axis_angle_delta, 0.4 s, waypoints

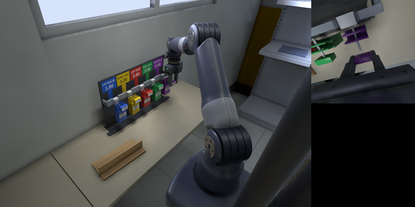R 527 -343 181, -6 0 -100, -1 -100 0, 40. Base. Camera -35 448 737, 53 -60 -59, -74 -67 2

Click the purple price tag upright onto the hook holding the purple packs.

position: 1.7 0.0 -0.1; gripper: 0.0
base: 0.0 0.0 0.0
